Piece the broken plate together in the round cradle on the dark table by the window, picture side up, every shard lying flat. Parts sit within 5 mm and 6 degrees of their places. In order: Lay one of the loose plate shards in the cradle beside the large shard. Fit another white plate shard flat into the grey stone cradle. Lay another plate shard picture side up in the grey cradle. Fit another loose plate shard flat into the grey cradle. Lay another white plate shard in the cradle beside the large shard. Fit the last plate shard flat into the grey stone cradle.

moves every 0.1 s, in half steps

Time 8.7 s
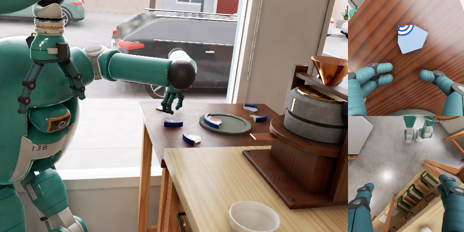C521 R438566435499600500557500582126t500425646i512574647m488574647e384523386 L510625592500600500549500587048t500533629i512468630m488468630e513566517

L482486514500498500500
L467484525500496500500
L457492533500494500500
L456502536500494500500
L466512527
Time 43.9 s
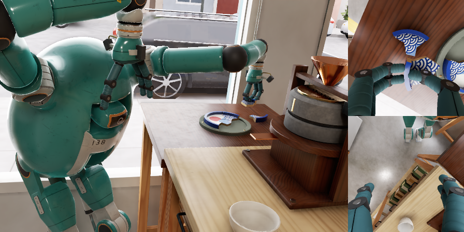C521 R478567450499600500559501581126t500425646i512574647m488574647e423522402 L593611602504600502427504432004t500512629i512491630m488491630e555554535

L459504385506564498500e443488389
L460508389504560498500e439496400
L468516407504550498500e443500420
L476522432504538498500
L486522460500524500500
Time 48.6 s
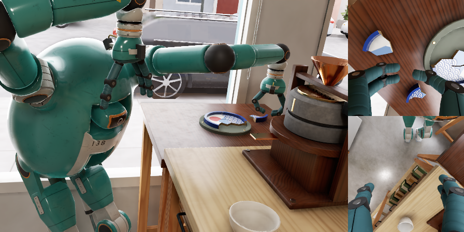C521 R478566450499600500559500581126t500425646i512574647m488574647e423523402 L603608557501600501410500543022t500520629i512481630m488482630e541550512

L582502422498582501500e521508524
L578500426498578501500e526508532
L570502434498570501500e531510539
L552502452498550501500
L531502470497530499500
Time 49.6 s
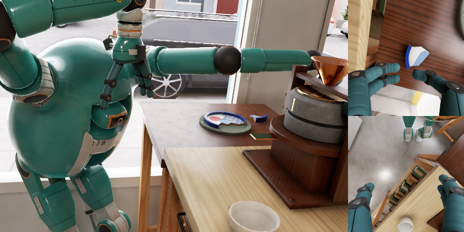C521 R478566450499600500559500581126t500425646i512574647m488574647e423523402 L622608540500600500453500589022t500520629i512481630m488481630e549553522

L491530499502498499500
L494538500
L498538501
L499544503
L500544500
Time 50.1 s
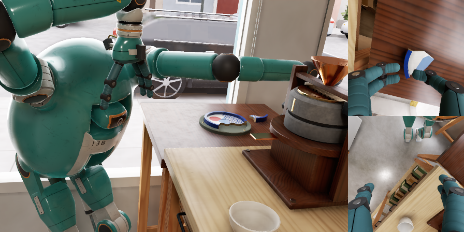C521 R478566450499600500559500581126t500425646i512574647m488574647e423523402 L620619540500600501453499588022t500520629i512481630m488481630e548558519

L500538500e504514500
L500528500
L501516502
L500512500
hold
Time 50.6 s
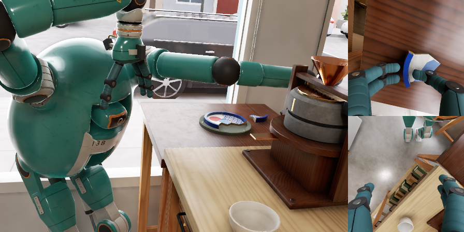C521 R478566450499600500559500581126t500425646i512574647m488574647e423523402 L620624540500600501453499588022t500520629i512481630m488481630e548561519

hold
hold
L497500499501500502500t500494500i500505500m500505500
L497500497499500503500
L497500499i500505500
Lt500497500i500505500m500505500
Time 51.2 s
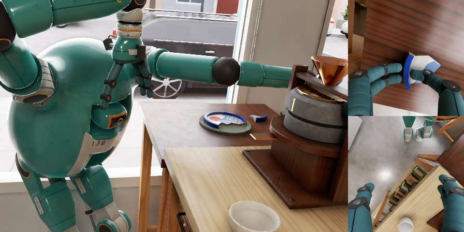C521 R478566450499600500559500581126t500425646i512574647m488574647e423523402 L620625539499600500453499588013t500515629i512485631m488485630e548561519

Lt500498500i500505500m500505500
Lt500497500i500505500
Lt500497500i500505500m500505500
Lt500501500i500501500m500505500
Lt500500499i500501499m500501499
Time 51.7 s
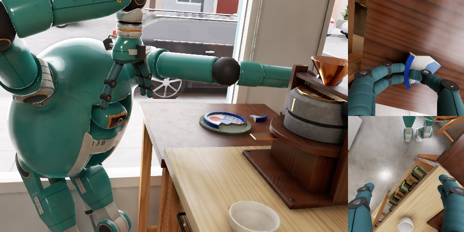C521 R478566450499600500559500581126t500425646i512574647m488574647e423523402 L620625539499600500453499588005t500513630i512490631m488491631e548561519

L500500500t500496497i500503498m500502498
L500490500t500492496i500505497m500503497
L498478501t500492496m500504497
L494462502500502500500i500506497m500506497
L484452502500504500500t500493496
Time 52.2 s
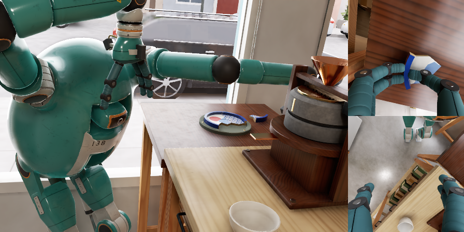C521 R478566450499600500559500581126t500425646i512574647m488574647e423523402 L619620540499600500453499588004t500512629i512491630m488491630e548559519

L459448506497510499500
L432454513497516499500i500506497e455452454
L406468520497522499500e442450444
L387484521496528500500e433458443
L377496523496530500500e433466448
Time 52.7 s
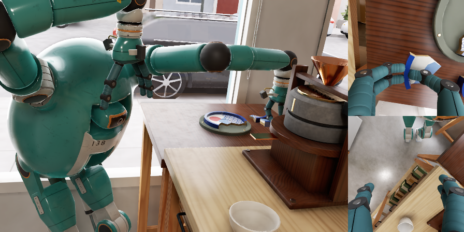C521 R478567450499600500559500581126t500425646i512574647m488574647e423523402 L599611543499600497469503595004t500512629i512491630m488491630e535547507

L380498524496528500500e437466459
L382502523496528500500
L386508522496528500500
L404516518497524499500
L426524516498518501500
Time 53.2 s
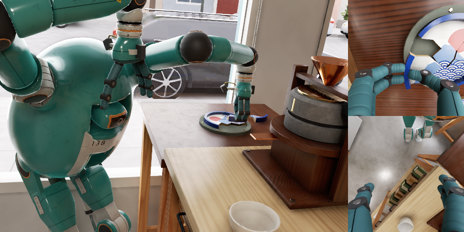C521 R478566450499600500559500581126t500425646i512574647m488574647e423523402 L569612549500600492493508599004t500512629i512491630m488491630e520541498

L458524509
L483518505501504502500
L494510502
hold
hold
L502500499
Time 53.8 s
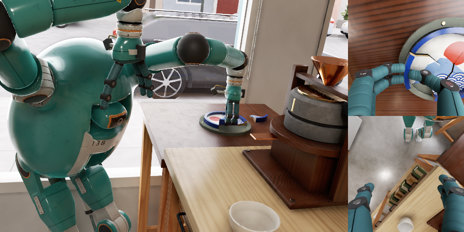C521 R478566450499600500559500581126t500425646i512574647m488574647e423523402 L563616550499600492498508600004t500512629i512491630m488491630e519542497

L504502498500498500500
L507502497501494502500
L506504498
L502506499e501496502
L500508500
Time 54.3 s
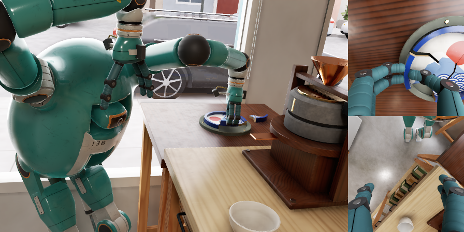C521 R478567450499600500559500581126t500425646i512574647m488574647e423523402 L564618550498600492495508600004t500512629i512491630m488491630e519542497

L500508500
L500510500
L500510500
L500508500
L498508501
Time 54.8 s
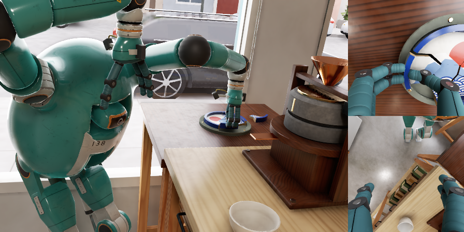C521 R478566450499600500559500581126t500425646i512574647m488574647e423523402 L564620550498600492495508600004t500512629i512491630m488491630e520543497

L499508503
L500506504
L500502506500502500500
L502502504
L500504500506500500500
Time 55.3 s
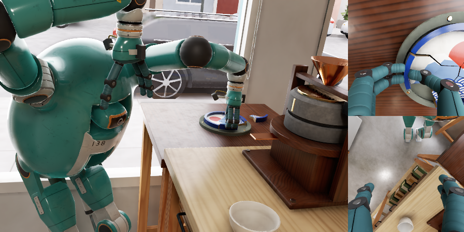C521 R478566450499600500559500581126t500425646i512574647m488574647e423523402 L564621551498600492496508600004t500512629i512491630m488491630e521544497

L499508498511500500500
L496508495511504500500
L494506496511508500500
L495504498506506500500
L497504499
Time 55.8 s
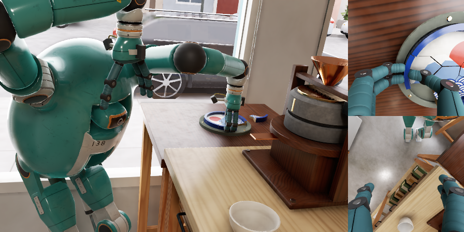C521 R478566450499600500559500581126t500425646i512574647m488574647e423523402 L563623550498600501500499600004t500512629i512491630m488491630e517548494

hold
hold
L500500500
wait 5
Lt500497498i500503498m500503498
L500498500t500501500i500501500m500501500
L500496500t500502500i500498500m500498500
L500492500t500503500i500497500m500497500
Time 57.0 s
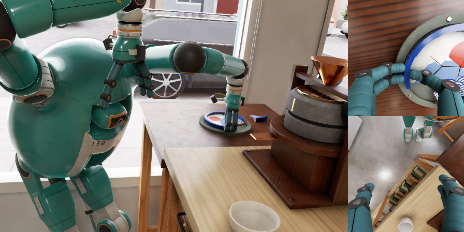C521 R478566450499600500559500581126t500425646i512574647m488574647e423523402 L563623550498600501500499600006t500513629i512491631m488490630e517548494

L500482500t500503500i500496500m500496500
L501470502t500506500i500492500m500492500
L511458511500496500500t500505500
L527448523500488500500
L552448546500476500500
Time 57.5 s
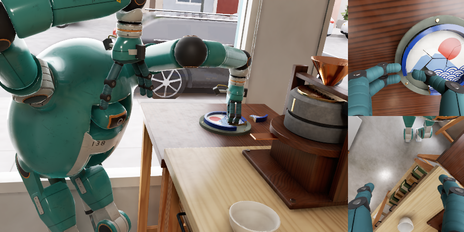C521 R478566450499600500559500581126t500425646i512574647m488574647e423523402 L565614553498600501496499600020t500519629i512483631m488482630e518543496

L573456567500466500500
L591476583500460500500
L599492591500456500500e596508586
L601500592501454497500e593514598
L601502592501454497500
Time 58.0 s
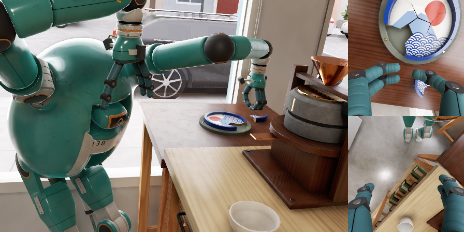C521 R478567450499600500559500581126t500425646i512574647m488574647e423523402 L589607574498600501460499591021t500520629i512482631m488482630e542543517

L594502586499456498500
L584500578498462496500
L562500554500472496500
L537500532501482497500
L518500512
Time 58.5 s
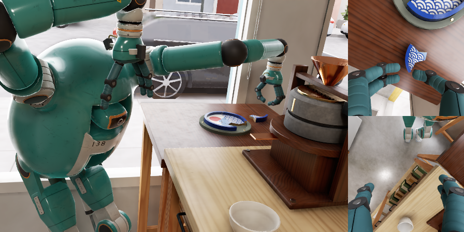C521 R478566450499600500559500581126t500425646i512574647m488574647e423523402 L607607592499600500435499576021t500520629i512482631m488482630e555549539

L506502504499498498500
hold
hold
L497516497
L494532496e500510489
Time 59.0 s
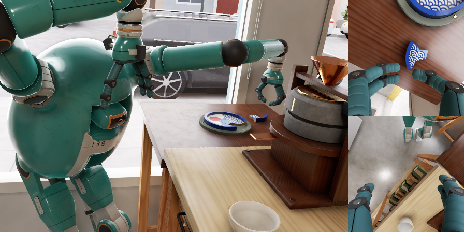C521 R478566450499600500559500581126t500425646i512574647m488574647e423523402 L609608593500600500433500574021t500520629i512482631m488482630e556550539

L492540497e501514491
L492540497501500502500e501516491
L493546499
L497546499
L500538500
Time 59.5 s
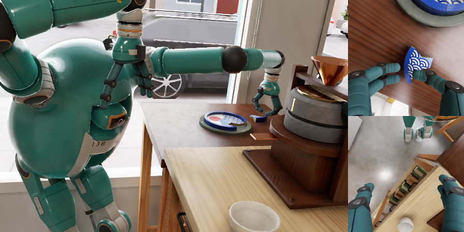C521 R478566450499600500559500581126t500425646i512574647m488574647e423523402 L607620592499600500433499574021t500520629i512482631m488482630e556555537

L500528500
L500518500
L500510500
L500504500
hold
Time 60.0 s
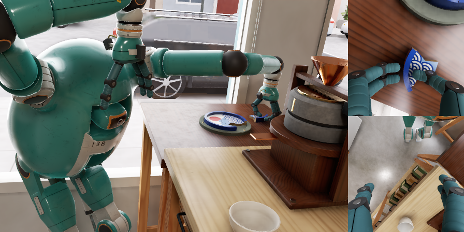C521 R478566450499600500559500581126t500425646i512574647m488574647e423523402 L607625592499600501433499574021t500520629i512482631m488482630e557558537

hold
Lt500495500i500504500m500504500
L498500501t500494500i500505500m500505500
Li500505500
Lt500496500i500505500m500505500
Li500505500m500505500
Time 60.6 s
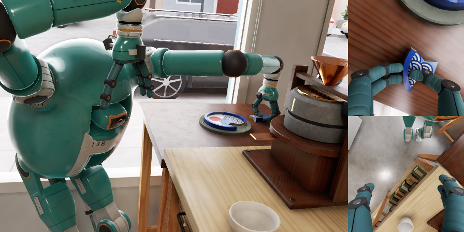C521 R478566450499600500559500581126t500425646i512574647m488574647e423523402 L607625592499600501433499574011t500514629i512487631m488486630e557558537

Lt500497500i500505500m500505500
Lt500497500i500505500m500505500
Lt500501500i500500499m500505500
Lt500499499i500501499m500501499
L500500500t500496497i500503498m500503498
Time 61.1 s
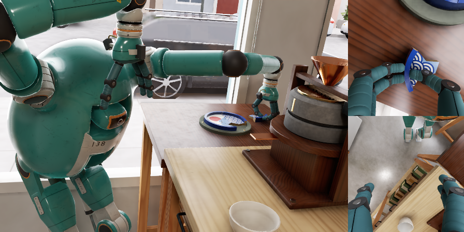C521 R478566450499600500559500581126t500425646i512574647m488574647e423523402 L607625592499600501433499574006t500514630i512490631m488491631e557558537

L500490500t500492495i500506497m500504496
L499478498
L495462493t500493496i500507497m500506497
L489452485499498498500i500506497
L473448466499494498500e474458459
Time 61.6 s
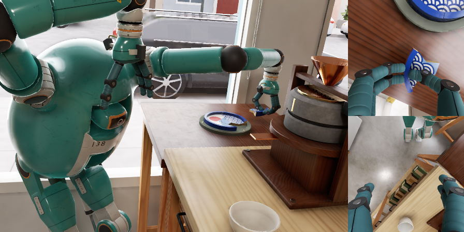C521 R478566450499600500559500581126t500425646i512574647m488574647e423523402 L605616590500600500432500573004t500512629i512491630m488491630e555554535

L454456448498490496500
L442470429498486496500
L435488421497484497500
L433500417496484495500e436488414
L434506419496486495500e433490422
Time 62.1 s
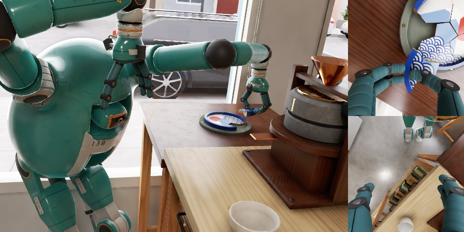C521 R478566450499600500559501581126t500425646i512574647m488574647e423523402 L591611572504600498424505565004t500512629i512491630m488491630e541547514

L440516430495488498500e441500436
L454526446496490500500e454508452
L474522468498494501500
L489516485
L497512497498498501500
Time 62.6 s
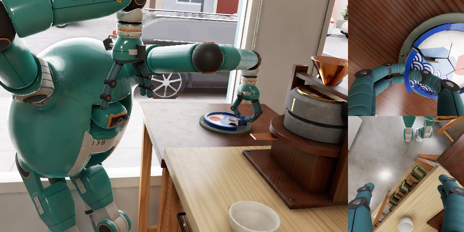C521 R478567450499600500559500581126t500425646i512574647m488574647e423522402 L580617559506600496420507559004t500512629i512491630m488491630e530548503

hold
L500500500500500500500
hold
hold
L501504502498498501500
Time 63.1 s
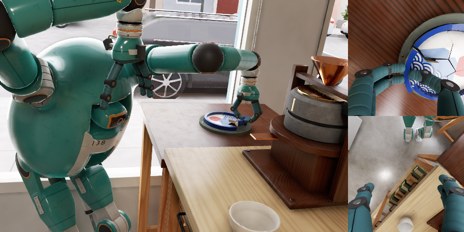C521 R478566450499600500559500581126t500425646i512574647m488574647e423523402 L580617559506600496419508559004t500512629i512491630m488491630e531548503

L501508502497498499500
L501510502497498499500
L500510500
L500512500
L500512500
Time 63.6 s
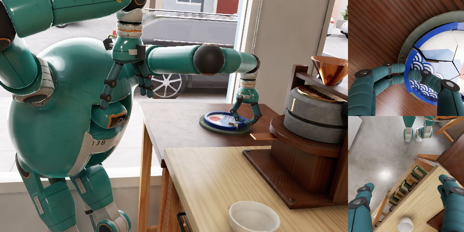C521 R478566450499600500559500581126t500425646i512574647m488574647e423522402 L580620559507600494419509557004t500512629i512491630m488491630e532550503

L498508501
L496504502
L496502502
L496504502
L498506501503500503500
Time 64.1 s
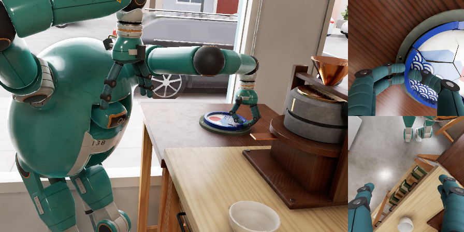C521 R478566450499600500559500581126t500425646i512574647m488574647e423522402 L579622560507600494419509557004t500512629i512491630m488491630e532550503

L502508499506498508500
L504508498506500510500
L502506499506500508500
L500504500504500505500
L499504498
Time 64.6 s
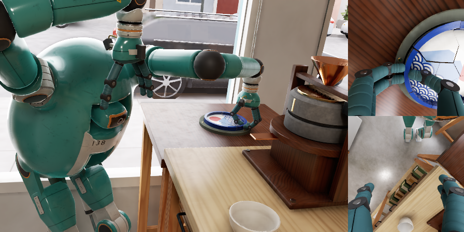C521 R478566450499600500559500581126t500425646i512574647m488574647e423522402 L580623560500600499418500557004t500512629i512491630m488491630e532553503

hold
hold
L500500500
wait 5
Lt500497498i500503499m500503498
L500498500t500499500i500501500m500501500
L500496500t500502500i500499500m500498500
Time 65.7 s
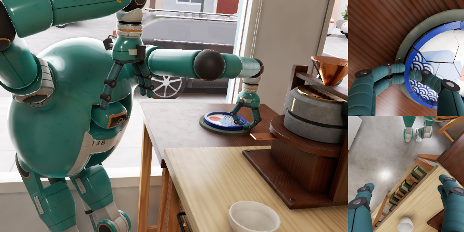C521 R478566450499600500559500581126t500425646i512574647m488574647e423523402 L580623560500600499418500557005t500513629i512491630m488491630e532553503

L500488500t500503500i500497500m500497500
L500464500t500504499i500496499m500496499
L497434499t500508500i500490500m500491500
L487398499t500515501i500483500m500483500
L471374499t500518504i500477506m500477506
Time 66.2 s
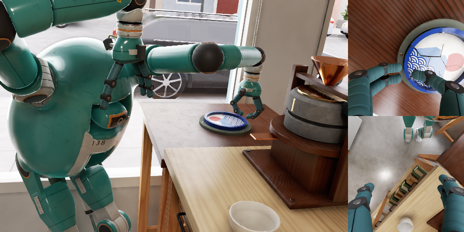C521 R478566450499600500559500581126t500425646i512574647m488574647e423523402 L579609559500600499418501557022t500521629i512482630m488482630e530546503

L446376501t500518508i500481508m500480508e452426494
L427398502i500487507e444434491
L419440503
L424480504m500498501
L441498503
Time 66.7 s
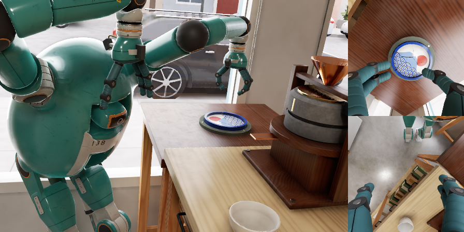C521 R478567450499600500559500581126t500425646i512574647m488574647e423523402 L562588560501600499418501557059t500539637i512463638m488463638e516533500

L460502502
L479500502
L494500500
hold
hold
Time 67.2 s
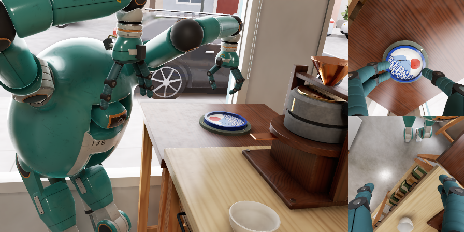C521 R478566450499600500559500581126t500425646i512574647m488574647e423523402 L555588560500600499418500557060t500539637i512463638m488463638e513533498

hold
hold
hold
hold
hold
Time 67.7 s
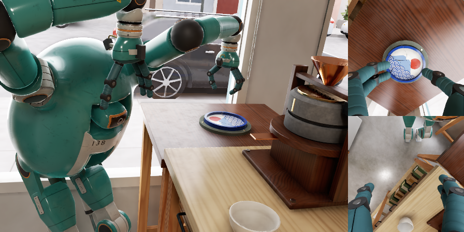C521 R478566450499600500559500581126t500425646i512574647m488574647e423523402 L555588560500600499418500557060t500539637i512463638m488463638e513533498

hold
hold
hold
hold
hold
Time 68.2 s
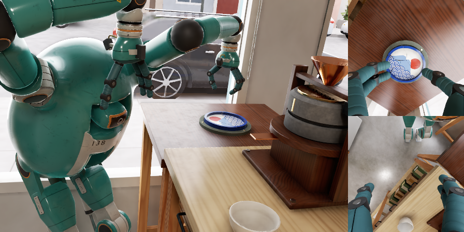C521 R478566450499600500559500581126t500425646i512574647m488574647e423523402 L555588560500600499418500557060t500539637i512463638m488463638e513533498

done
